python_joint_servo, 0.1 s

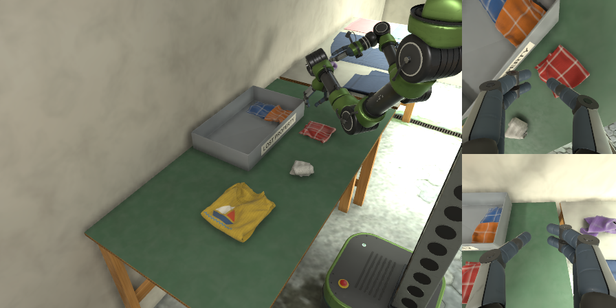R joints 45 12 105 64 -104 45, 575 -461 261, 82 -1 -57, 4 -100 8, 25, tips 0 -21 146, 12 21 146, -12 21 147. L joints -38 29 80 29 -101 81, 535 -168 163, 31 -1 -95, -73 -64 -23, 24, tips 0 21 145, 12 -20 147, -12 -20 146. Torso joints 688. Base. Camera -27 1161 1004, 48 -61 -62, -81 -59 -4
right.servo_j([0.777, 0.215, 1.835, 1.118, -1.809, 0.778])
right.gripper.move(0.025)
right.move_thumb(0.000, -0.021, 0.146)
right.move_index(0.012, 0.021, 0.146)
right.move_middle(-0.012, 0.021, 0.147)
left.servo_j([-0.663, 0.504, 1.388, 0.506, -1.772, 1.420])
left.gripper.move(0.024)
left.move_thumb(0.000, 0.021, 0.145)
left.move_index(0.012, -0.020, 0.147)
left.move_middle(-0.012, -0.020, 0.146)
torso.move(0.688)
base.move(0.000, 0.000, 0.000)

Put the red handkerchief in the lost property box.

right.servo_j([0.777, 0.215, 1.835, 1.118, -1.811, 0.779])
right.move_thumb(0.000, -0.022, 0.145)
right.move_index(0.012, 0.020, 0.146)
right.move_middle(-0.012, 0.021, 0.146)
left.servo_j([-0.695, 0.502, 1.329, 0.504, -1.827, 1.298])
left.move_index(0.012, -0.021, 0.146)
left.move_middle(-0.012, -0.020, 0.147)
